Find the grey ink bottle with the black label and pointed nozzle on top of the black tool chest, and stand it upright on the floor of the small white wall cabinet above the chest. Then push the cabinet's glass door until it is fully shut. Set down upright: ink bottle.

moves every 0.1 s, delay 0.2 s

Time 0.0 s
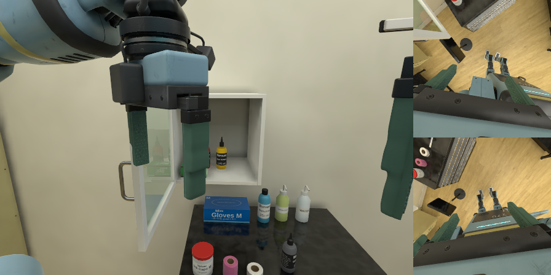C513 R537520274500600500566500425110e577499218 L482525311500600501567500426110e411498316

hold
L499499498498498498500
L497498496495495496500
L494497494491492493500
L493495493489489492500
L491494492487489491500
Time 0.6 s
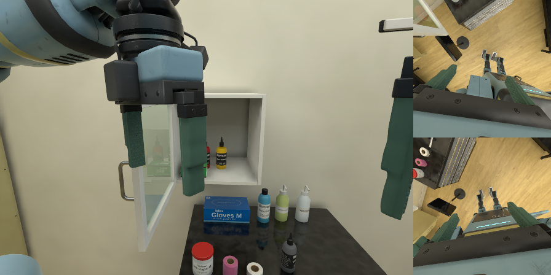C512 R537520274500600500566500425110e577499218 L481524309504600496571494429110e409499317

L491493491486489491500
L489493491486489492500
L488492492486489493500
L486493493486490493500
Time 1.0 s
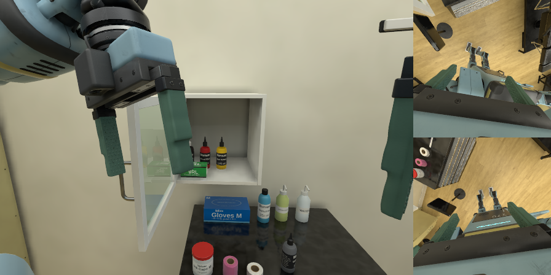C513 R537520274500600500566500425110e577499218 L477521305522595476579469448110e400510320

L485493494486490492500
L482495495485490492500
L480496497485491492500
L479499500486491492500
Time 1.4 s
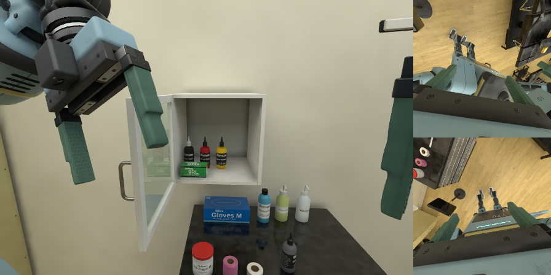C512 R537520274500600500566500425110e577499218 L470518302538584461581450470110e393524324

L478502502486491491500
L480505504486492490500
L484508506487493489500
L488508507487494488500
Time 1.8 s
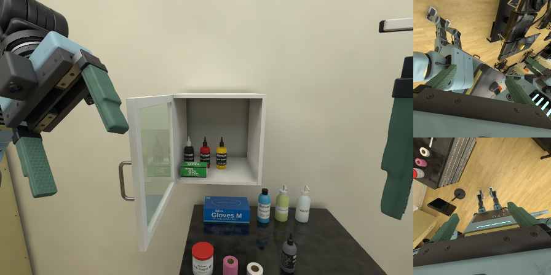C512 R537520274500600500566500425110e577499218 L461519303555568451575434492110e394549335

L491505507486495488500
L493502505486497488500
L494500503485499489500
L494497503484501491500
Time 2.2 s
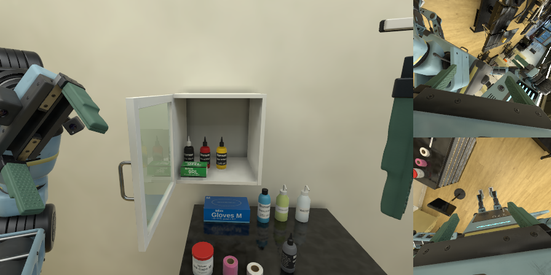C513 R537520274500600500566500425110e577499218 L456521306570545444561422512110e409573344

L493495502483503491500
L492493502483504492500
L491492502483505493500
L490491502483506493500
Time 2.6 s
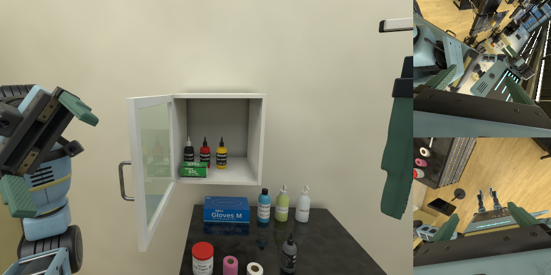C513 R537520274500600500566500425110e577499218 L454520307572523435551419529110e416583345

L489491503483506493500
L487491505484506493500
L486491506483507494500
L485490507483508494500
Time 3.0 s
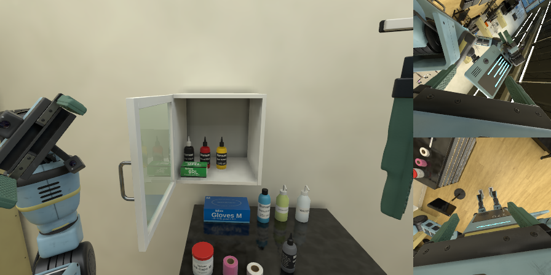C513 R537520274500600500566500425110e577499218 L449516308567498426546423545110e422593344

L485490508484508494500
L484491510484508494500
L483492512483508494500
L483493513483508494500
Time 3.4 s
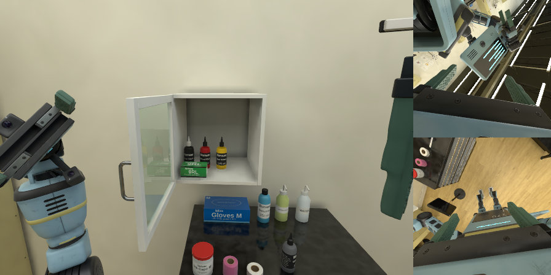C513 R537520274500600500566500425110e577499218 L442511312556470423546433559110e428602341

L482493514484508494500
L481494516484509494500
L481495518484509494500
L481496519484509494500
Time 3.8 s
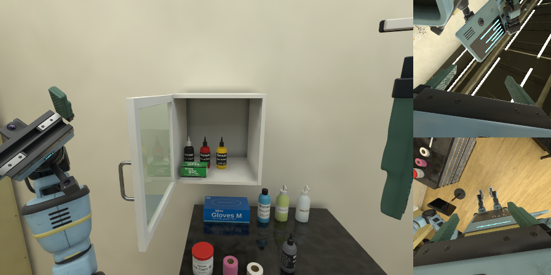C513 R537520274500600500566500425110e577499218 L434508318542447427549445568110e433609337

L480498520484509494500
L480500522484509494500
L480501523484509493500
L480502524484509493500
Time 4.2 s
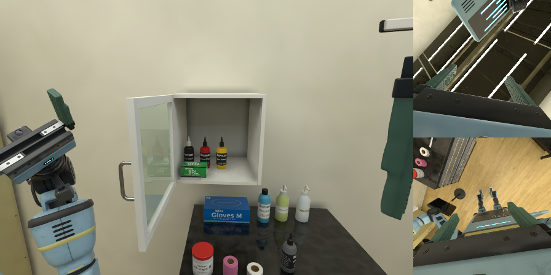C512 R537520274500600500566500425110e577499218 L425507326527427437554458573110e436615333

L481504525484509493500
L481506526484509493500
L481508526485509493500
L481510527485510493500
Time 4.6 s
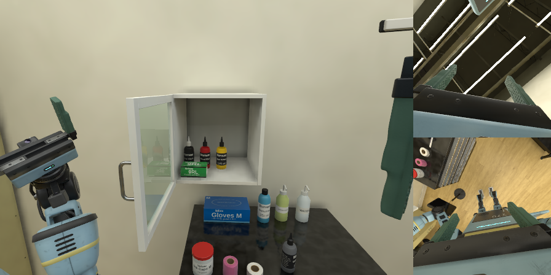C513 R537520274500600500566500425110e577499218 L418508336513413452560468574110e438619329

L482512528485510493500
L483515529484509493500
L483517529484509493500
L487513521489507494500
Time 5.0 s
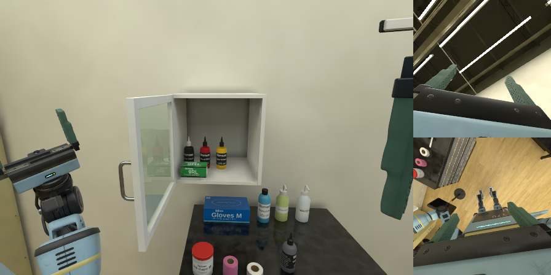C513 R537520274500600500566500425110e577499218 L408514349496403475568479570110e441625322

L494506509495503497500
L499501502
hold
hold
